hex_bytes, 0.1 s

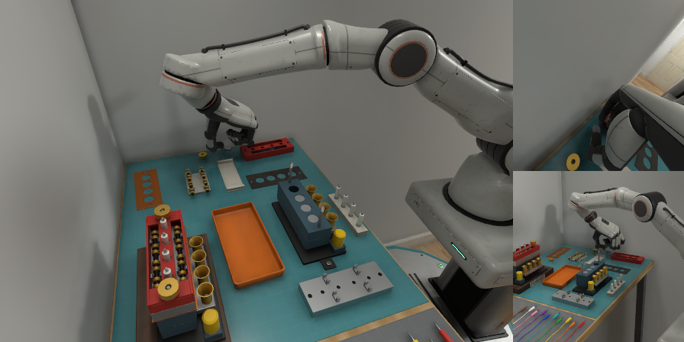R -77 440 716, -10 98 14, 79 0 61, 15, tips 25 41 155, 24 93 156, 9 62 105, -14 58 94, -30 55 85. Base. Camera 462, 1 59 81, 100 -1 0

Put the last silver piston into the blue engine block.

7FB800808800800800E32800800800800800800800800800800800800800800800800800800
